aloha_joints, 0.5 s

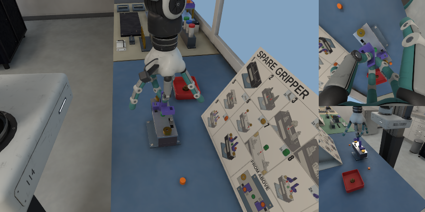R joints -34 14 126 0 40 -62, 404 230 174, 0 0 -100, -9 100 0, 5, tips 0 -10 146, 90 -29 144, 7 9 146, -6 9 146, -97 -32 142. Torso joints 760. Camera 364 -261 548, 4 77 -64, 100 -6 0
[-0.588, 0.240, 2.203, -0.001, 0.695, -1.077, 0.03, 0.000, -0.010, 0.146, 0.090, -0.029, 0.144, 0.007, 0.009, 0.146, -0.006, 0.009, 0.146, -0.097, -0.032, 0.142, 0.760]

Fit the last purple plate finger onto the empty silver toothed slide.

[-0.589, 0.276, 2.205, -0.002, 0.658, -1.092, 0.00, 0.000, 0.005, 0.136, 0.090, -0.029, 0.144, -0.001, -0.001, 0.138, 0.002, -0.003, 0.138, -0.100, -0.033, 0.140, 0.760]
